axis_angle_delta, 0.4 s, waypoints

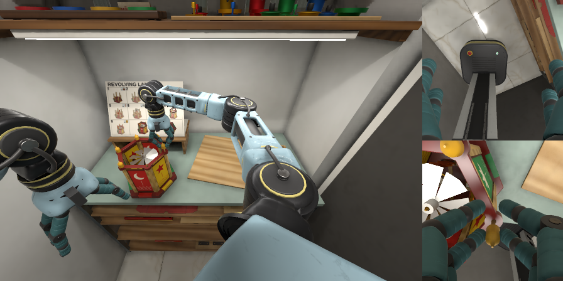R 529 -409 1036, 0 2 -100, -78 -62 -2, 13, tips 19 -15 131, 19 14 131, -19 15 131, -19 -15 131. L 402 -81 1115, 0 0 -100, 0 -100 0, 112, tips 19 66 131, 19 -66 131, -19 -66 131, -19 66 131. Base. Head -60 39. Camera 97 -77 1459, 39 -67 -63, -86 -50 0

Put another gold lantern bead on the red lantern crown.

right position: 0.0 0.0 -0.5; rotation: -0.71 -0.70 0.05 0.1; gripper: 1.3; thumb: 0.0 0.0 -0.1; index: 0.0 0.0 0.0; middle: 0.0 -0.5 -0.1; ring: 0.0 0.5 -0.1
left position: 0.0 0.0 0.0; rotation: -0.33 0.92 0.21 0.1
base: 0.0 0.0 0.0
head: 0.1 0.1
